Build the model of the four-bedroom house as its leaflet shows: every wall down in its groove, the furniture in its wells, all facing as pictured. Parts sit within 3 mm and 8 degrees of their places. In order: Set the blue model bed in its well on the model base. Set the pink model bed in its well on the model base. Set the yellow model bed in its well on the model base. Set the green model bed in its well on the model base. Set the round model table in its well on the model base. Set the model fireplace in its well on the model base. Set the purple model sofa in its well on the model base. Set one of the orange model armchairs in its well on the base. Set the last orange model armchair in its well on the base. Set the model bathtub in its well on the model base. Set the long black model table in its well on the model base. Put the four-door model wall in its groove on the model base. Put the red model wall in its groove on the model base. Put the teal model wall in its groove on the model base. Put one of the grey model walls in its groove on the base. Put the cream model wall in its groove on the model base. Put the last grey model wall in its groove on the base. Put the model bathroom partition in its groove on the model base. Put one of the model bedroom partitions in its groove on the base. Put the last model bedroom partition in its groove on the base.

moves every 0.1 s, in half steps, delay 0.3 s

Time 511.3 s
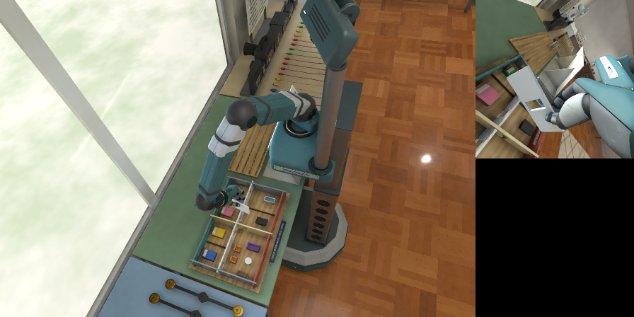C555 R468803403531594488542498591000t516540624i520555626m504554625e482683418

R571542522502484498500
R544536515500490498500
R521530510
R506518503500498500500
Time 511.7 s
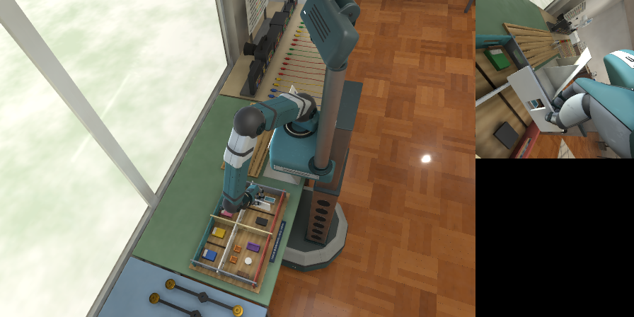C555 R488815409534594494530495595000t516540624i520555626m504554625e487684411

hold
R500500500
hold
hold
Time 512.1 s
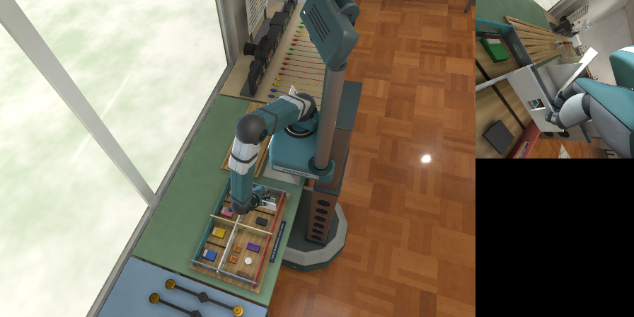C555 R492821410535594495527495596000t516540624i520555626m504554625e489688407

R500500502498500500500
R501500504494498501500
R501500506491498503500
R501500506491498503500
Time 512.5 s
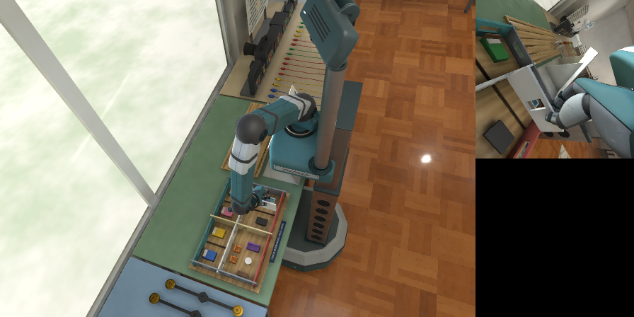C555 R492821410535594495527495596000t516540624i520555626m504554625e489688407

R501502504493498503500
R502506502
R500506502
hold
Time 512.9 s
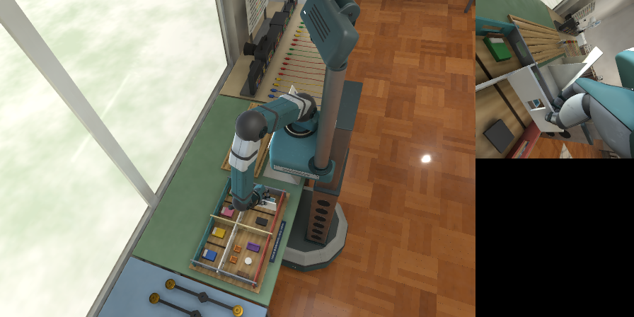C555 R493821411534594490525501597000t516540624i520555626m504554625e489686408

R498502500
R500506500
R500510500
R500510500
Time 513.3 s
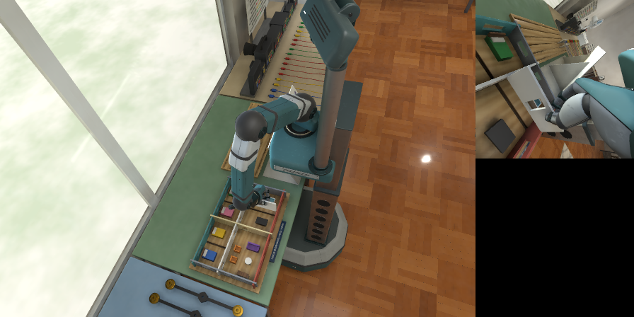C555 R493822411533594489525502597000t516540624i520555626m504554625e488686408

R500510502
R500510502
R500510500
R500510500
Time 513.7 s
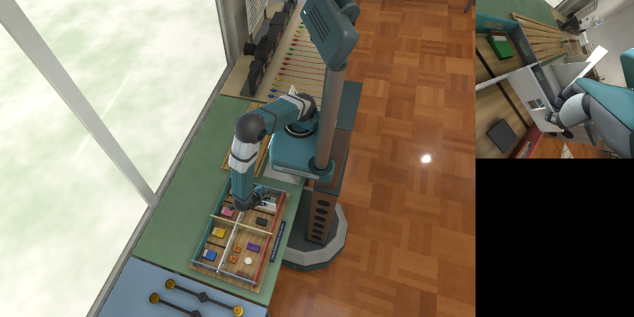C555 R493824411533594489525502597000t516540624i520555626m504554625e488688408

R500510500
R500510502
R500510500
R500510500
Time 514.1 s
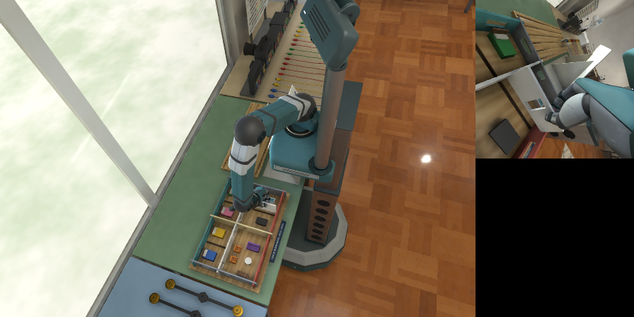C555 R492826411533594489525502597000t516540624i520555626m504554625e487690407

R500510500
R500510500
R500510500
R500510500
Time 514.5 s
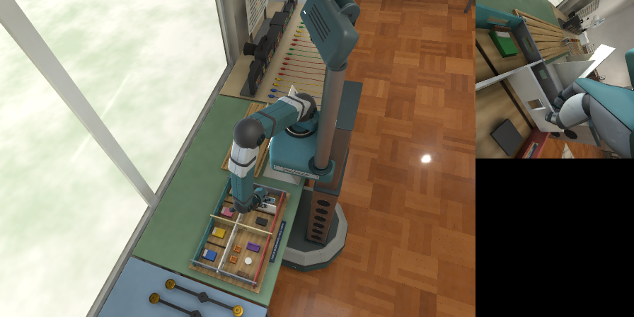C555 R493828411533594489525502597000t516540624i520555626m504554625e486692406

R500510500
R500510500
R502512502
R502512502
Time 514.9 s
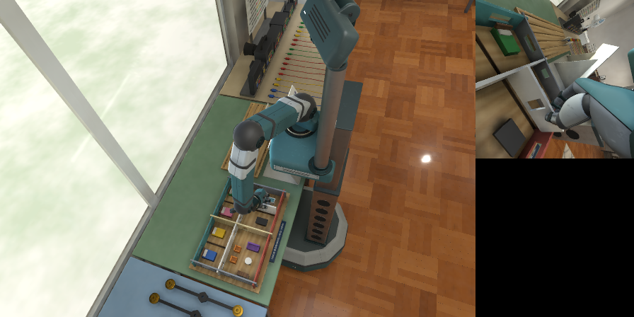C555 R492831411533594489525502597000t516540624i520555626m504554625e486694405

R500510500
R498510500
R500510500
R500508500
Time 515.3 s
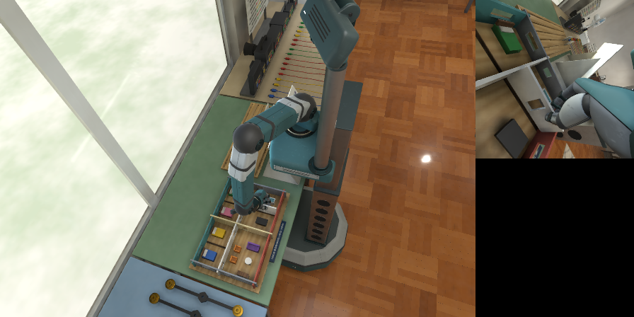C555 R493833411533594490525502597000t516540624i520555626m504554625e485696404

R500506500
R502504502
R501504504
R500504502
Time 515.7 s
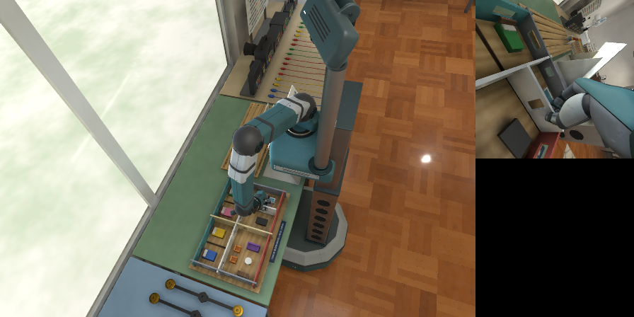C555 R493835411533594490525502597000t516540624i520555626m504554625e485698404

R500504500
R498506498
R499506496
R499506496
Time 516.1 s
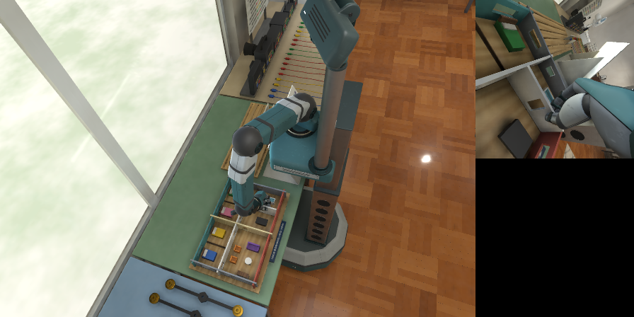C555 R493836411533594489525502597000t516540624i520555626m504554625e484699404

R499506496
hold
R500502500
hold
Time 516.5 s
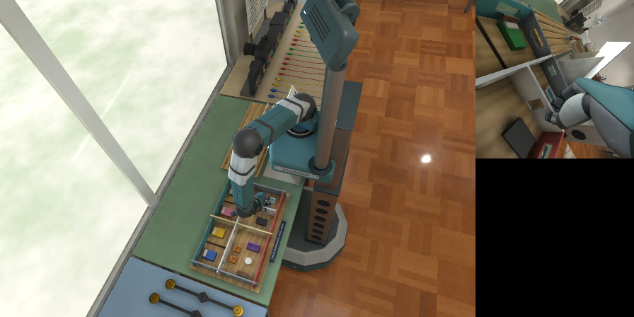C555 R492838411533594490525502597000t516540624i520555626m504554625e484700403

hold
Rt502516494i500490496m500494497
Rt501505498i500497499m500498499
Rt500499500i500501500m500501500
Rt500497500i499503500m500503500
Rt500496500i499505500m500505500
Rt500494500i500505500m500507500
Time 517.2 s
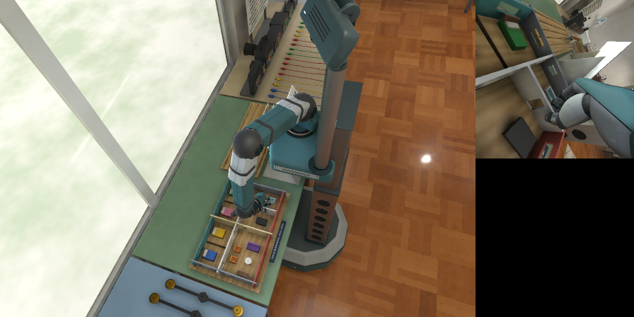C555 R492838410533594490525502597002t516539624i521556626m504554625e484700403

Rt499496500m500505500
Ri501501500m500502500
hold
hold
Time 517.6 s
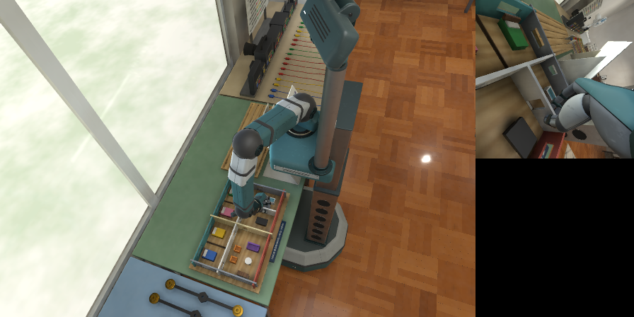C555 R492838410533594490525502597012t516534624i520561626m504560625e484701403

R498474500
R492446499500502500500
R470430497500508500500
R444424493500514500500
R417418488500518500500
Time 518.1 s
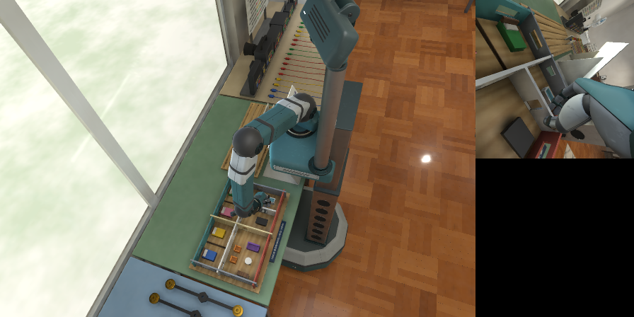C555 R492834410533594489525502597014t515533624i521561626m504561625e485699403

R401414486500520500500
R395412485500520500500
R395410483500518500500
R395410483500516500500
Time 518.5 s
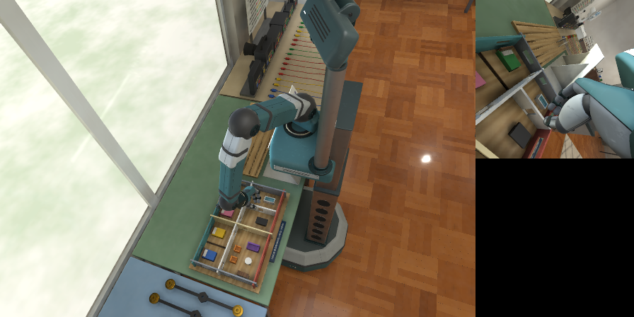C555 R478817408531594485536503593014t515533624i521561626m504561625e483687412

R397414483500514500500
R407422485498510500500
R421434487498508500500
R443452490500506502500
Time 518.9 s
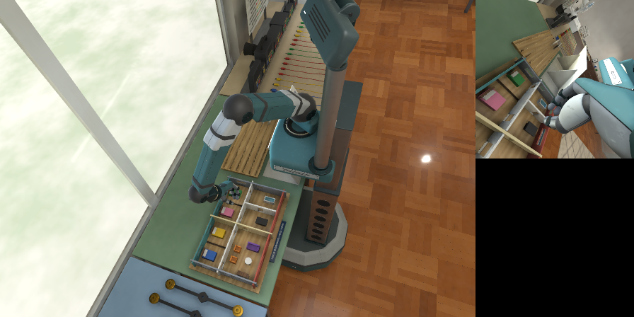C555 R456798405529594481547503588014t515533624i521561626m504561625e479681422

R461468493500504502500
R481484495500502500500
R494496499
hold
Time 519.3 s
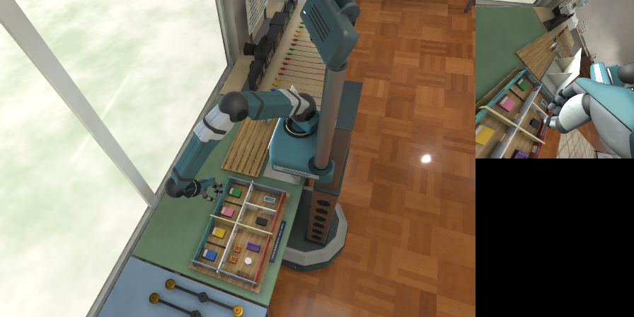C555 R441786403528594478552504585014t515533624i521561626m504561625e476682426

hold
R500500500
B494500494
B484500484
B473501472
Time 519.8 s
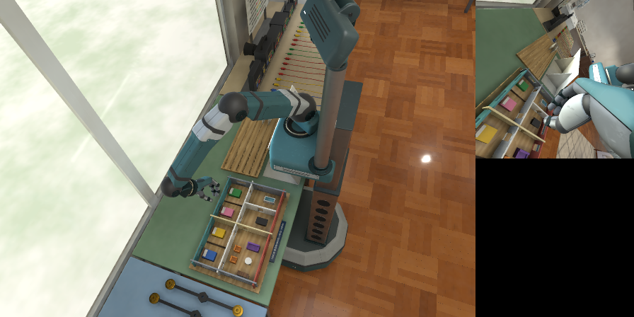C555 R439784402528594478553504585014t515533624i521561626m504561625e475683427

R504498501 B463501461
B453502452
B445503444
R502498500 B439503437
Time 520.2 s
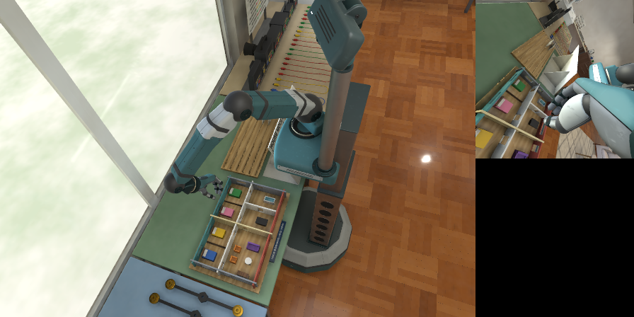C555 R444784406526594477558504582014t515533624i521561626m504561625e480683428

B435504434
B433504430
B433504431
R500500500 B434504433
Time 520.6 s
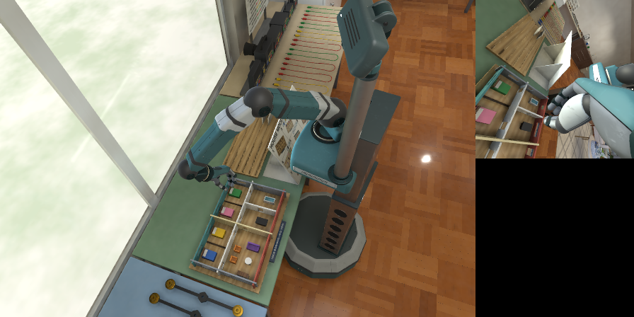C555 R458784414522594472571504571014t515533624i521561626m504561625e496683430

B438504436
B443503441
B450503450
B459502459
